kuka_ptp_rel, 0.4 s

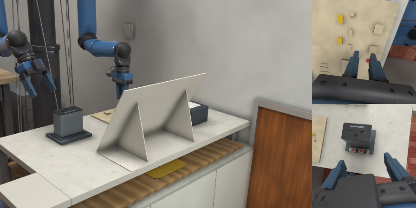R joints -16 1 106 15 -77 -26, 511 -31 174, 39 37 -84, 68 -73 0, 94. L joints 20 -7 104 0 -97 96, 372 321 82, -1 -1 -100, -90 -44 1, 26. Torso joints 825. Base. Camera 1901 -63 562, -90 32 -31, 33 94 4

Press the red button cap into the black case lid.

R: PTP_REL {A1 -0.05, A2 0.05, A3 -0.06, A4 -0.04, A5 0.01, A6 0.04}
L: PTP_REL {A1 10.08, A2 -3.33, A3 -0.41, A4 0.10, A5 4.03, A6 -10.08}
